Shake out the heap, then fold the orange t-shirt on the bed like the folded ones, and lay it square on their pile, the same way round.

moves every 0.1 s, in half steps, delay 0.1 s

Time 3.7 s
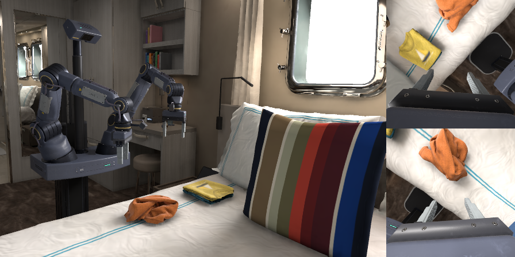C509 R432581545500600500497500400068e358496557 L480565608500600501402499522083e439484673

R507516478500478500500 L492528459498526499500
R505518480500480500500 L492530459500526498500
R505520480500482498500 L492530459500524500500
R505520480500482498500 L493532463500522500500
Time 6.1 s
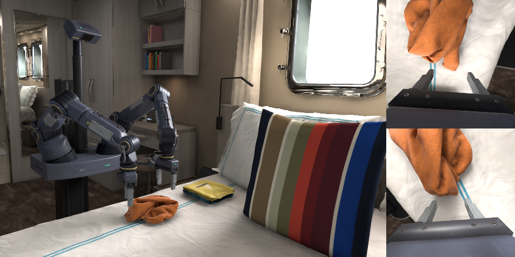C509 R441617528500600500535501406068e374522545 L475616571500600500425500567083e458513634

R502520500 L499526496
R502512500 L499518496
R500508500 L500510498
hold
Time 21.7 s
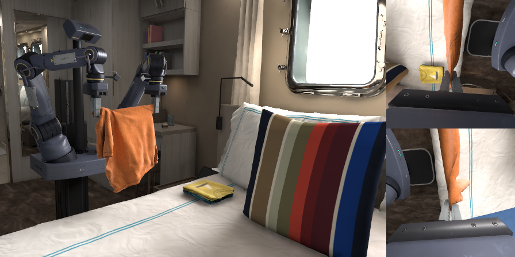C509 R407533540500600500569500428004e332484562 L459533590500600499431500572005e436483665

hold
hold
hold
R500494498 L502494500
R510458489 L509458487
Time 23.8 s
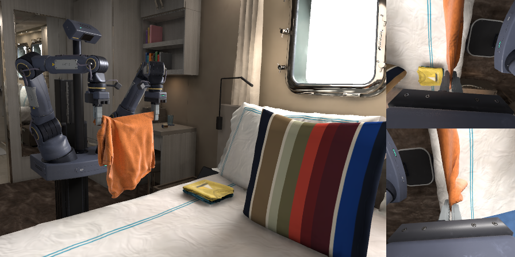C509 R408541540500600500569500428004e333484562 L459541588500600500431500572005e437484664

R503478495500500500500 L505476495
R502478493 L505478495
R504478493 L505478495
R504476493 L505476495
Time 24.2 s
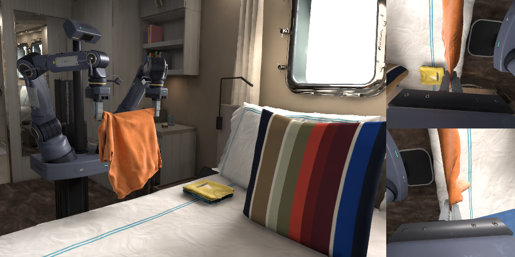C509 R409537538500600500569500428004e335485562 L460537587500600500431500572005e437484662

R504476493 L505476495
R502476493 L505476495
R503478495 L505478495
R505476495 L505476495
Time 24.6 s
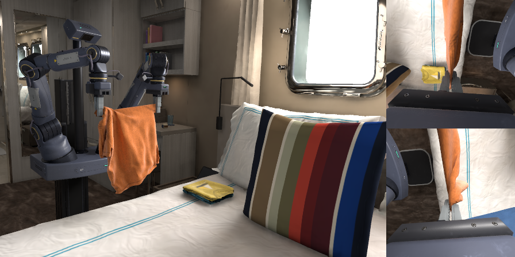C509 R410532537500600500569500428004e337485561 L461532586500600500431500572005e438485659

R505476495 L505476495
R502478493 L503478495
R502478493 L503478495
R502478493 L505476495
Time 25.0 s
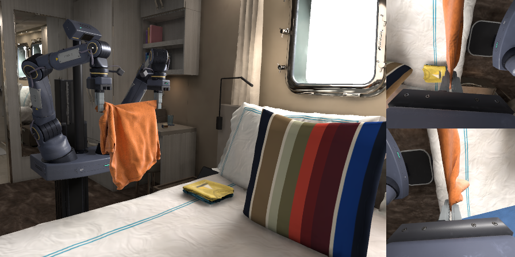C509 R412527535500600500569500428004e340486561 L463527584500600500431500572005e438485656

R505476495 L507476494
R505476495 L505476495
R504476493 L505476495
R502476493 L505476495
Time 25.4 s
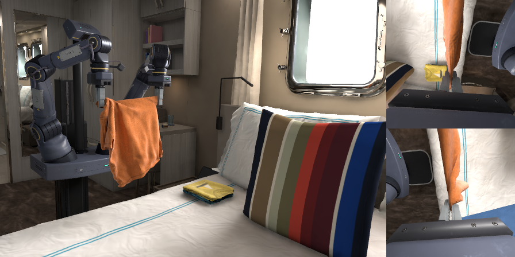C509 R413522534500600500569500428004e343487561 L464522582500600500431500572005e438486653

R505476495 L505478495
R505478495 L505476495
R502478493 L505478495
R502482493500500502500e530502515 L505480495e491504473
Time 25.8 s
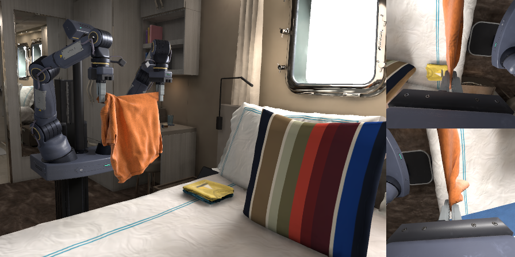C509 R414518532500600500569500428004e347488561 L465518581500600500431500572005e438488648

R502480493e539494536 L503480495e474498467
R503478497500500498500e537492541 L501478498e468494469
R500484500e521494526 L500484500e479496480
R493510506e490490511 L496510507
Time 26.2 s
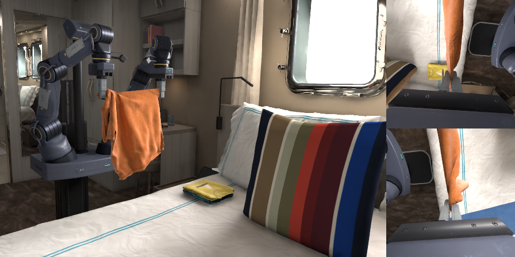C509 R415514531499600501569501428004e354488566 L466514579500600500431499572005e434488643

R485550516498500500500e454478507 L488550517
R477578526 L478578528
R473588531 L473588533
R471590532 L473592533
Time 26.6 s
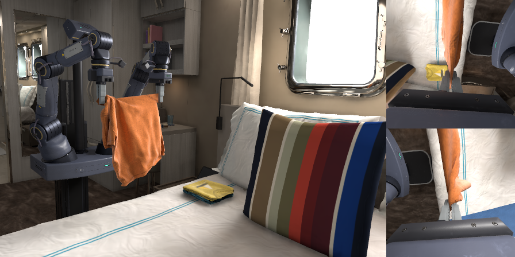C509 R413522533500600500569500428004e346484569 L464522582500600500431500572005e432484650

R475588531 L475590531
R475586531 L476586530
R482556521 L485556522
R494514508 L494514508
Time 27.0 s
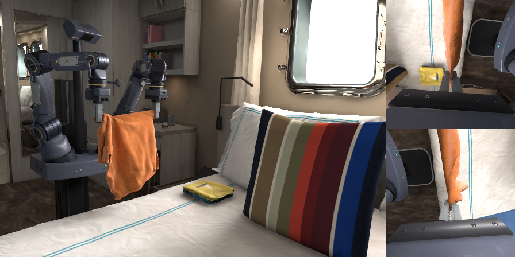C509 R409538539500600500569500428004e336480571 L460538587500600500431500572005e431481661

R508468490 L506466492
R517430477 L518430479
R522412472 L522412472
R522408472 L522408472
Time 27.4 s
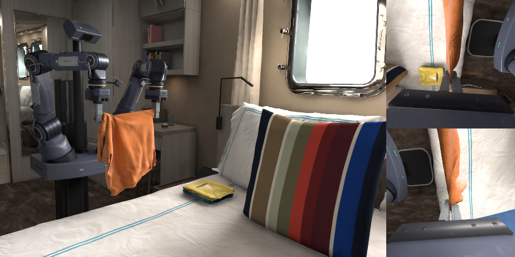C509 R409536538500600500569500428004e338481570 L460536587500600500430500572005e431481660

R522410472 L522408472
R522410472 L522410472
R515428478 L517428477
R505464488 L508464490
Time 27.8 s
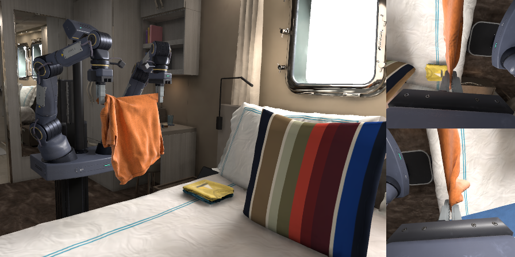C509 R414518532500600500569500428004e349485568 L465518581500600500431500572005e433485647

R493508506 L496508507
R484552520 L485552522
R476578528 L476578530
R473588531 L475588531
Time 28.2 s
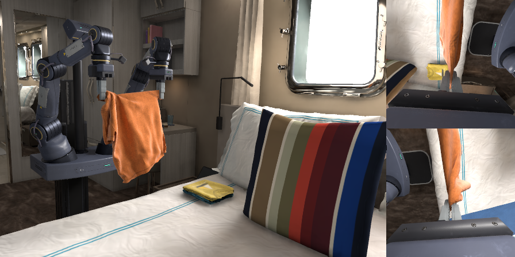C509 R414518532500600500569500428004e349485568 L465518581500600500431500572005e433485647

R475588531 L475588531
R475592531 L475592533
R476586528 L476584530
R482554519 L484554520
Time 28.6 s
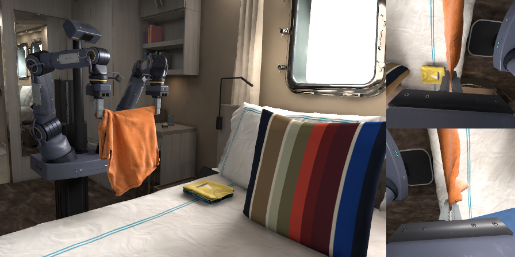C509 R409536538500600500569500428004e338481570 L460536587500600500431500572005e431481659

R493514506 L496514507
R509462486 L511462487
R520432473 L521432474
R515444478 L516444480
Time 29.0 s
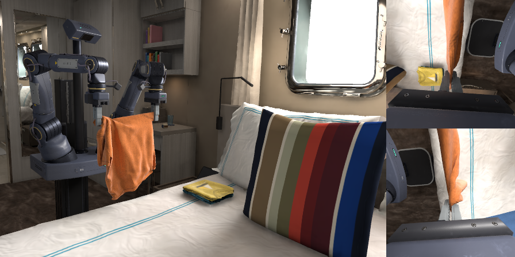C509 R408540539500600500569500428004e336481571 L460540588500600500431500572005e431481661

R504478493 L505478495
hold
hold
hold
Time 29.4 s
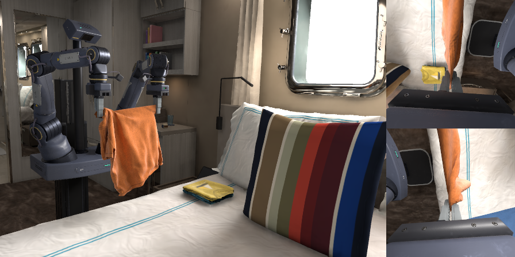C509 R411533536500600500569500428004e340482570 L462533585500600500431500572005e432482657

hold
hold
hold
hold
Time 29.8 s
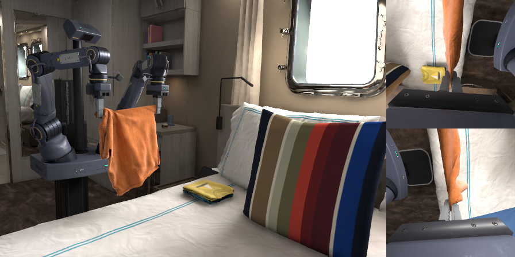C509 R411533536500600500569500428004e340482570 L462533585500600500431500572005e432482657

hold
hold
hold
hold
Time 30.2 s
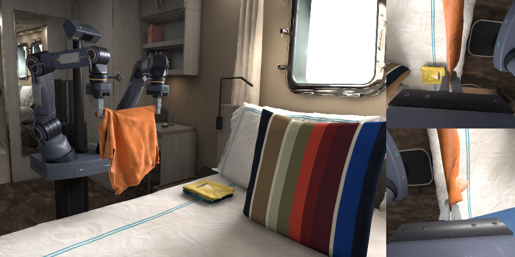C509 R411533536500600500569500428004e340482570 L462533585500600500431500572005e432482657

hold
hold
hold
hold
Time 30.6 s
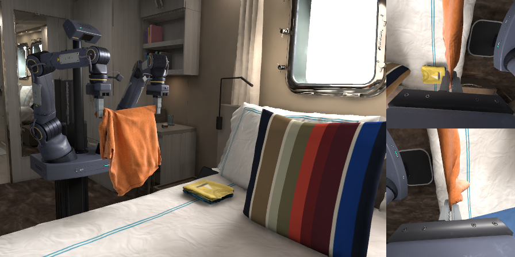C509 R411533536500600500569500428004e340482570 L462533585500600500431500572005e432482657

hold
hold
hold
hold
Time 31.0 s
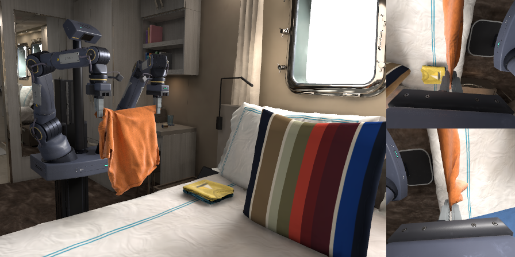C509 R411533536500600500569500428004e340482570 L462533585500600500431500572005e432482657

hold
hold
hold
hold
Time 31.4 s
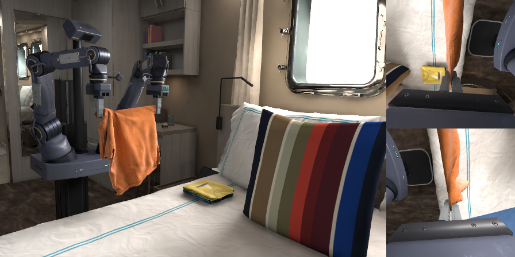C509 R411533536500600500569500428004e340482570 L462533585500600500431500572005e432482657

hold
hold
hold
R505498495498500499500 L504498493497502497500
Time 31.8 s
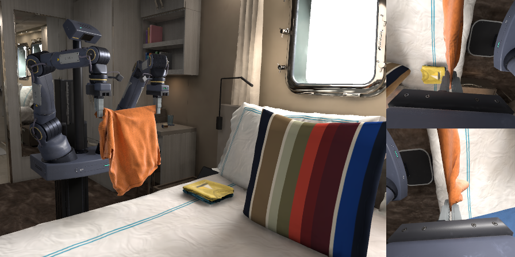C509 R411533536500600500569500428004e340482570 L462533585500600500431500572005e432482657

R511498485495500495500 L512498483495502495500
R524498470489502490500 L527498467489502490500
R534498455484502485500 L540498453484502485500
R546498442481502482500 L553498438479502480500
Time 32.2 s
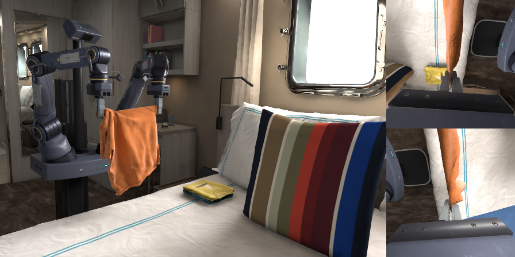C509 R413533533504600497569495428004e341482569 L464533582503600497431504573005e433483656

R552498434479504480500 L557498429478502478500
R553498432476504479500 L558496426476502479500
R555498431476502479500 L560496426476504479500
R555496431476502479500 L561496428476504479500
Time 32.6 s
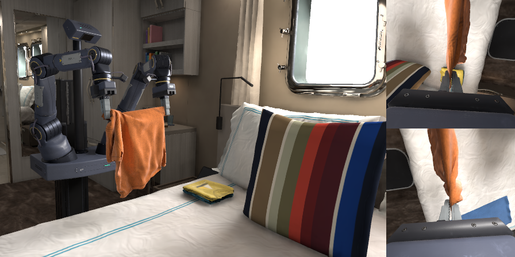C509 R422533522514598485566479428004e345484567 L474533570514598485434521572005e435485649

R555494431476502479500 L561496428476502479500
R553494432477502481500 L561494428476502479500
R553498432479502480500 L557496429478502478500
R554504433479502480500 L555502431479502480500
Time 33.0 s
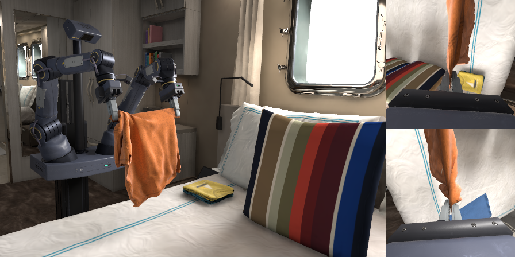C509 R433533508527591469561459432004e350487564 L486533554527591469439541568005e437490642

R551512432479502482500 L555510431479500482500
R553520432479502482500 L557520431479500482500
R552526434481502482500 L556526433479502482500
R548526441482500484500 L551526438482502484500
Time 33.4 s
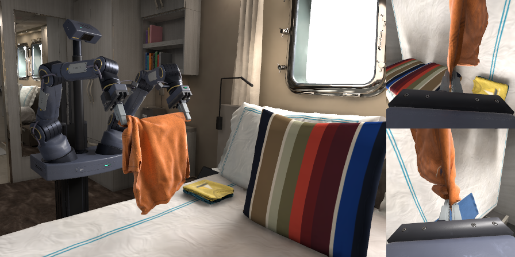C509 R446535492538581456553441439004e357493560 L499535538538581456447558561005e441497633

R539524449485500487500 L543524446484502485500
R528518464487500491500 L530516464489500490500
R515510478492502494500 L518508479492500494500
R506504490 L508502492
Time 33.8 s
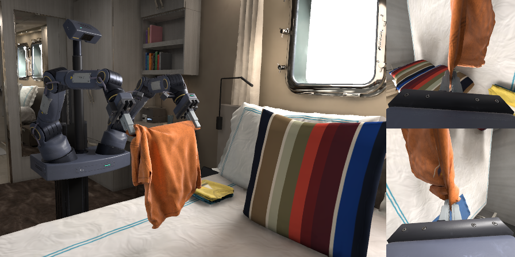C509 R454540482544573448548432444004e363499557 L507540527544573448453568556005e444505626

hold
hold
hold
hold
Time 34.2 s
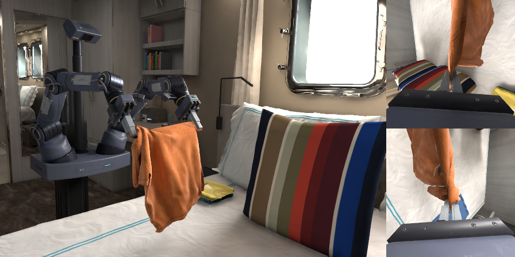C509 R455541480545571446546430446004e364500556 L509541525545571446454570554005e444506625

hold
hold
hold
hold
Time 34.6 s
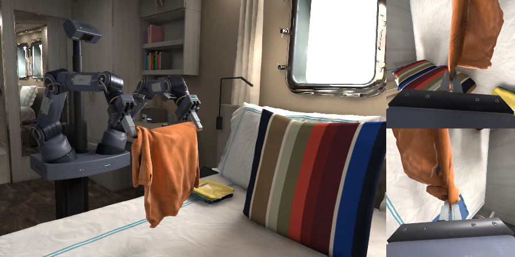C509 R455541480545571446546430446004e364500556 L509541525545571446454570554005e444506625

hold
hold
hold
hold
